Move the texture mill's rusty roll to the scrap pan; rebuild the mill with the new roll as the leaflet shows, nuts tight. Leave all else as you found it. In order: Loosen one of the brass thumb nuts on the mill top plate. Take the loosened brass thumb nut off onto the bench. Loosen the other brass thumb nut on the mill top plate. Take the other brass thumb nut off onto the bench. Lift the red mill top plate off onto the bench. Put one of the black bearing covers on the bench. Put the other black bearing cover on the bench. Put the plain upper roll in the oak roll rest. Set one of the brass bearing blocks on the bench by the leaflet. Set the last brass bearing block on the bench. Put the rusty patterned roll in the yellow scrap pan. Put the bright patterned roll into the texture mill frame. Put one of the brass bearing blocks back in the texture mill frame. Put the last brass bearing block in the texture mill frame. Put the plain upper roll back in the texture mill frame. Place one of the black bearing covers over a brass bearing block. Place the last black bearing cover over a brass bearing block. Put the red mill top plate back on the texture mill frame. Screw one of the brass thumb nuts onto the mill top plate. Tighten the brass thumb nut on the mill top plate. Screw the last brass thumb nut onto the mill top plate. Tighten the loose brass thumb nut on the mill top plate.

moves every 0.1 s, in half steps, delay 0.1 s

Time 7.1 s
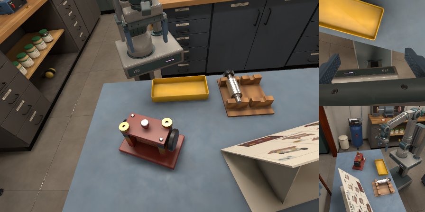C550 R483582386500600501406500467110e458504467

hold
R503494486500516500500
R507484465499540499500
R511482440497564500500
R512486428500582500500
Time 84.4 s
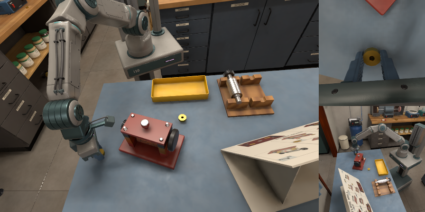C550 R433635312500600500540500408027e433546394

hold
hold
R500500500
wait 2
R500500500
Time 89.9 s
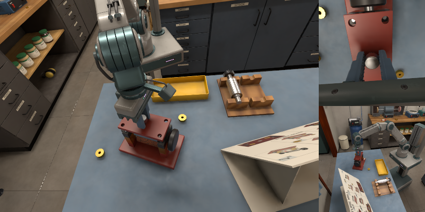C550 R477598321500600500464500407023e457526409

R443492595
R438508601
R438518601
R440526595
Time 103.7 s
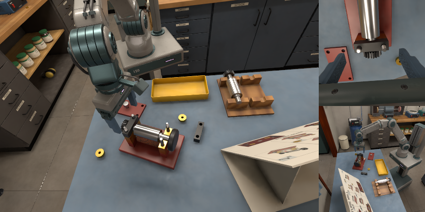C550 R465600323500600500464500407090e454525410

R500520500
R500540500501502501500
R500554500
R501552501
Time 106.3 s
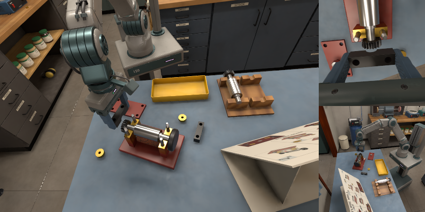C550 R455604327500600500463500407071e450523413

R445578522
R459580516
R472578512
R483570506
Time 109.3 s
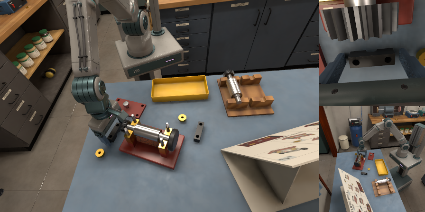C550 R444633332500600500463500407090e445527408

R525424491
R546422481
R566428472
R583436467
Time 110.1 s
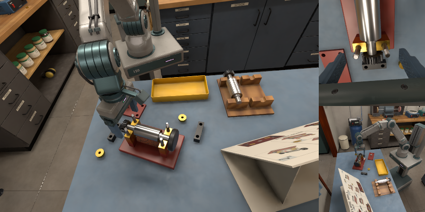C550 R469605322500600500463500407090e457528406

R561466475
R534482485
hold
hold
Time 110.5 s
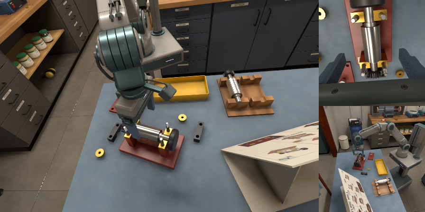C550 R479600318499600500463500407090e461530403

hold
R499526501499498499473
R499552501
R499570501
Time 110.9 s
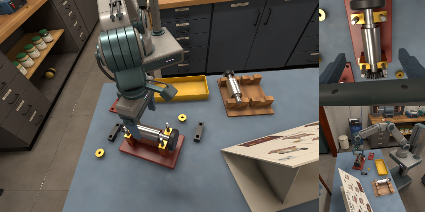C550 R479603318500600500464500407064e461531403

R500570500
R500560500
R500544500
R500522500
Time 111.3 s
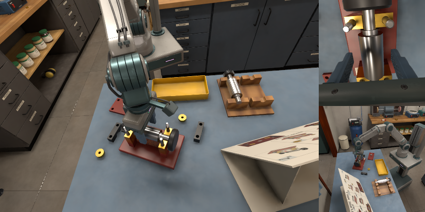C550 R479616318500600500464500407063e461533401

R500508500
hold
hold
R500498500500500500460
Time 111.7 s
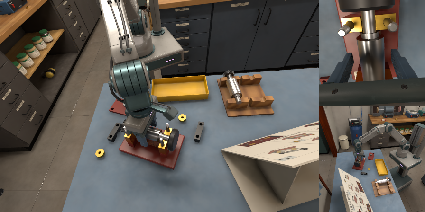C550 R479618318500600500464500407063e461533401

R500498500500500500460
R500500500500500500460
R500500500500500500490
R500500500500500500490
R500500500500500500490
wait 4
R500476500
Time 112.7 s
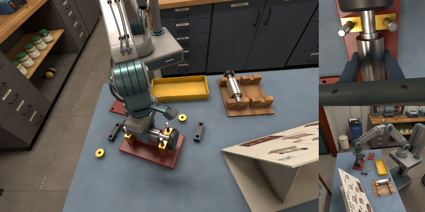C550 R479618318500600500464500407039e461533401

R500452500
R500426500
R503410503499502499500
R518414510499508499500
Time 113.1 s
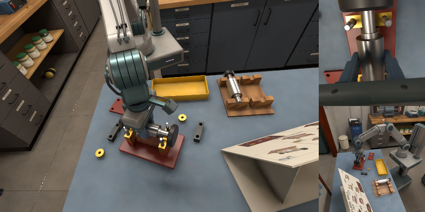C550 R479607318499600500464500407039e461531403

R541428518499514499500
R568456533500522500500
R588478541500530500500
R598496548500534500500
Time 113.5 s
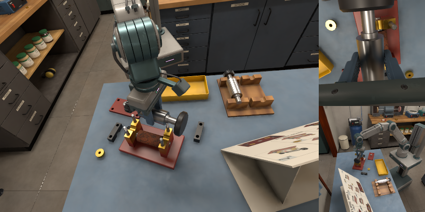C550 R491599324499600501450500414039e467527407

R602500550500534500500
R601502551501534499500
R602504550501534499500
R601504551501534499500
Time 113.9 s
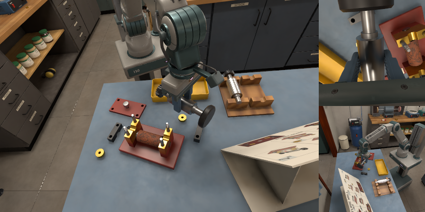C550 R512601334498600502430500429039e476526411

R602504550500534500500
R602504550500534500500
R602504550501534499500
R601504551501534499500
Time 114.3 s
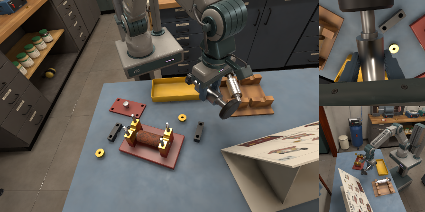C550 R533603344498600504415500448039e487527414

R601504551501534499500
R602504550503534500500
R602504550501534499500
R601506548500534500500
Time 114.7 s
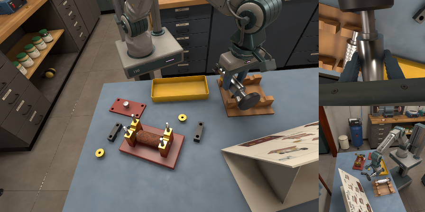C550 R553606354498600507404501471039e498531416

R600506550500534500500
R594510547501532499500
R585518541501530499500
R564526532501522499500
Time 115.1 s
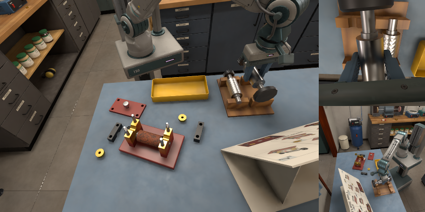C550 R573610363500600509400500494039e509537418

R543530522500514497500
R518518510499506499500
hold
hold
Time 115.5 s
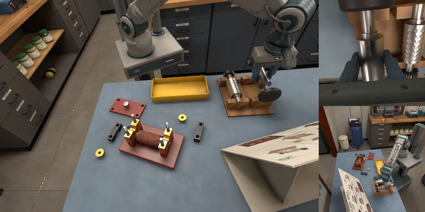C550 R579616366501600509400501500039e513541418

hold
hold
hold
R497490500499502501500
hold
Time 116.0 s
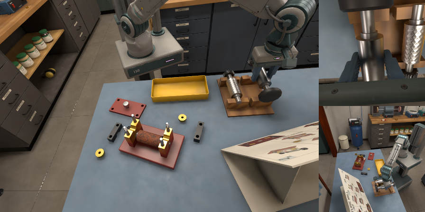C550 R578615366500600509400500501039e513541418

R499490501
hold
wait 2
R499508501499498499500
R499526501
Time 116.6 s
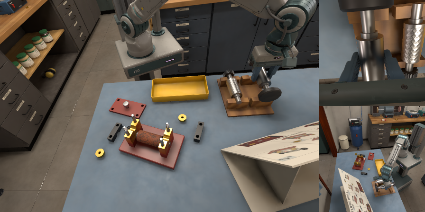C550 R578615366500600509400500501039e513541418

R497536503
R499532501
R497520500497498500500
R497510500
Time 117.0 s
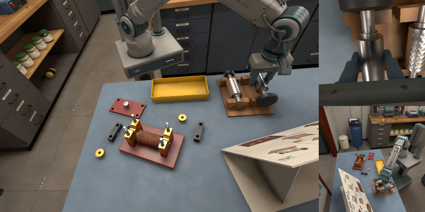C550 R579624366501600509400501500039e514542417

R497502500
R500498500
R500496497
R499494496
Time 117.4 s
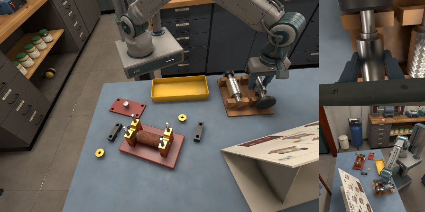C550 R579626366500600509400500499039e514543417

R499492496494500500500
R497494497492500500500
R499496501490500499500
R497498500490500499500
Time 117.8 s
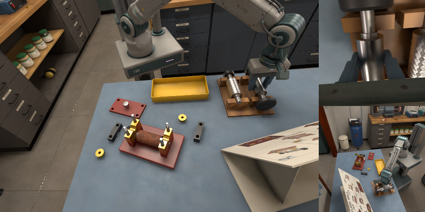C550 R578627365500600506400500499039e514542418

R499500501490500499500
R497500503492500500500
R499500504
R497498503
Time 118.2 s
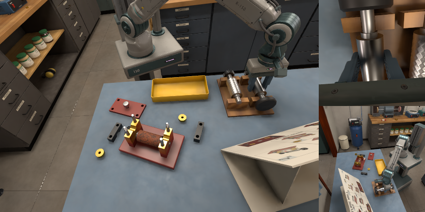C550 R579628365501600499400501500039e514540420

hold
hold
R499492501499500499500
hold
hold
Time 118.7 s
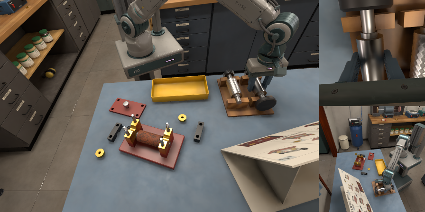C550 R579628366501600499400501500039e514540420

R499492501499500501500
hold
R499492501499500499500
hold
